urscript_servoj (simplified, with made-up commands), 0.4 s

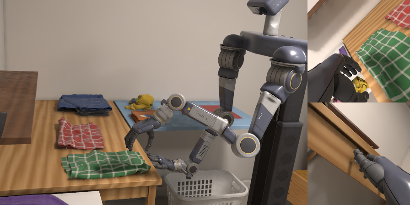R joints -31 6 32 21 -1 71 -4, 470 -171 704, 86 -2 -51, 51 1 86, 0, tips 64 95 80, 23 80 104, 5 71 104, -13 79 106, -32 68 88. L joints 17 37 -43 84 12 -72 19, 596 94 954, 7 -1 -100, -98 17 -7, 51, tips 14 -14 124, 21 -79 125, 4 -80 125, -12 -80 121, -28 -82 110. Torso joints 653. Base. Camera 930 1308 1493, -29 -92 -27, -96 27 9
right: servoj([-0.5352, 0.1031, 0.5618, 0.3589, -0.0197, 1.2342, -0.0688])
right: rq_move(255)
right: set_thumb([0.064, 0.095, 0.080])
right: set_index([0.023, 0.080, 0.104])
right: set_middle([0.005, 0.071, 0.104])
right: set_ring([-0.013, 0.079, 0.106])
right: set_little([-0.032, 0.068, 0.088])
left: servoj([0.2920, 0.6489, -0.7426, 1.4714, 0.2156, -1.2621, 0.3403])
left: rq_move(121)
left: set_thumb([0.014, -0.014, 0.124])
left: set_index([0.021, -0.079, 0.125])
left: set_middle([0.004, -0.080, 0.125])
left: set_ring([-0.012, -0.080, 0.121])
left: set_little([-0.028, -0.082, 0.110])
set_torso([0.653])
set_base([0.000, 0.000, 0.0000])

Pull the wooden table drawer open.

right: servoj([-0.5009, 0.1033, 0.5562, 0.3642, -0.0742, 1.2038, -0.0215])
right: set_thumb([0.060, 0.098, 0.079])
right: set_index([0.023, 0.069, 0.099])
right: set_middle([0.005, 0.064, 0.099])
right: set_ring([-0.013, 0.069, 0.100])
right: set_little([-0.031, 0.062, 0.084])
left: servoj([0.2897, 0.6524, -0.7419, 1.4667, 0.2170, -1.2618, 0.3409])
left: rq_move(120)
left: set_thumb([0.015, -0.014, 0.124])
left: set_little([-0.028, -0.082, 0.109])
set_base([0.000, 0.000, -0.0001])
